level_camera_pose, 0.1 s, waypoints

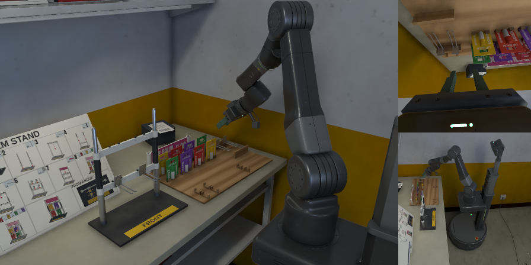R 105 555 1430, -52 71 47, -67 0 -74, 40. Base. Camera 708, 0 38 92, 100 -1 0
R526639607448571547433500426040 B500500500

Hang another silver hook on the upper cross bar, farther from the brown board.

R529651614447569548433500426040
